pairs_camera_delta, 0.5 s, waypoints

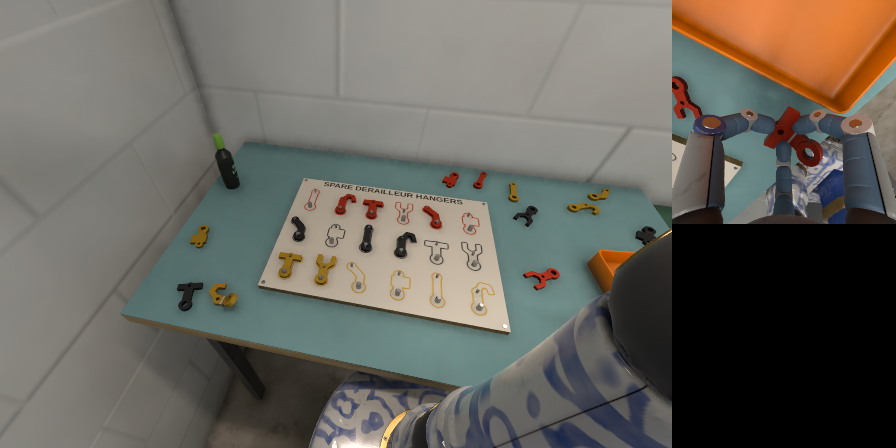R 466 178 471, -1 67 74, -13 74 -67, 21, tips 0 -19 132, 16 9 132, -15 8 132. Base. Camera 1509, 0 -67 -74

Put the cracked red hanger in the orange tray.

position x=+120 y=+18 z=+16 rotation rx=-0.1 ry=-1.0 rz=-1.6 grip=-15 thumb thumb_x=+0 thumb_y=+8 thumb_z=-4 index index_x=-11 index_y=-7 index_z=-7 middle middle_x=+10 middle_y=-4 middle_z=-6 | base forward=+0 left=+0 turn_left=+0.0
